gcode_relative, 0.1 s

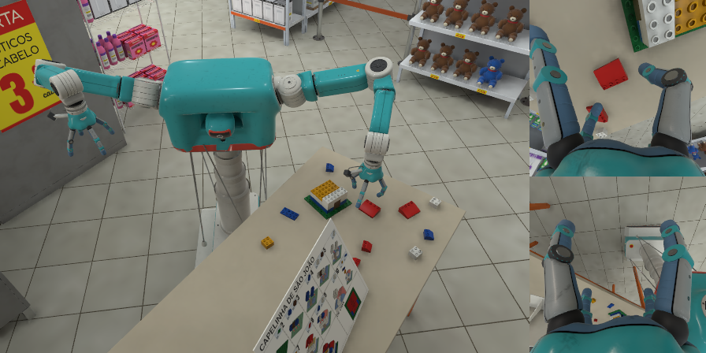R 327 -393 326, 0 0 -100, -70 71 0, 126, tips 0 -73 123, 72 0 123, 0 72 123, -72 0 123. L 372 521 99, 0 0 -100, -51 -86 0, 73, tips 0 44 123, 94 0 110, 0 -43 123, -96 0 108. Base. Camera 1345 169 1137, -71 -1 -70, 2 100 -3

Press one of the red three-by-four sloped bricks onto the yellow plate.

T2 G91 G1 X0.4 Y6.1 Z-6.0 A0.3 B-0.1 C-3.6 S73.6
